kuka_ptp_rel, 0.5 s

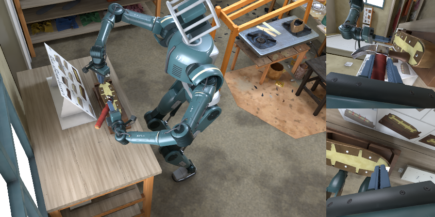R joints 104 35 -106 95 -79 82 27, 481 -154 138, -2 -1 -100, 50 -86 0, 2. L joints 82 45 -108 84 15 54 150, 498 65 167, -1 -100 -1, 1 1 -100, 30. Torso joints 354. Base. Camera 763 1140 1476, -30 -57 -77, -91 40 7

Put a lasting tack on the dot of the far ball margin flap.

R: PTP_REL {A1 0.22, A2 -4.68, A3 -0.64, A4 -2.29, A5 1.14, A6 -1.03, A7 2.01}
R: GRIP(0.0)
L: PTP_REL {A1 0.17, A2 0.08, A3 0.00, A4 0.14, A5 -0.01, A6 -0.05, A7 0.15}
L: GRIP(0.1)
SET_torso({t1 -1.4})
